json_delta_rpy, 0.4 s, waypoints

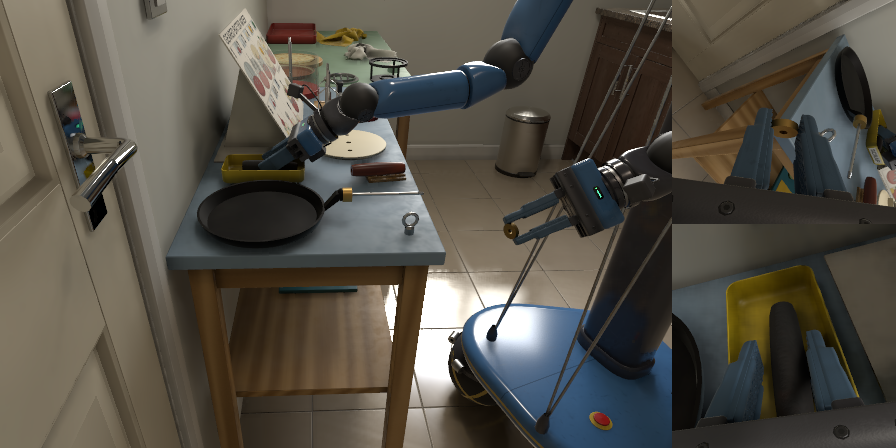R 702 -330 28, 75 -32 -57, -40 -92 0, 37. L 457 120 75, 84 -28 -47, 13 -73 68, 22. Base. Camera 911 543 418, -33 -79 -52, -93 37 1

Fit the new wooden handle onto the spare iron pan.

{"right": {"position": {"x": -19.1, "y": 6.7, "z": 29.6}, "rotation": {"roll": -0.2, "pitch": 0.4, "yaw": 0.5}}, "left": {"position": {"x": 0.0, "y": -0.2, "z": 0.3}, "grip": 0.00}, "base": {"forward": -0.1, "left": 0.3, "turn_left": 0.0}}
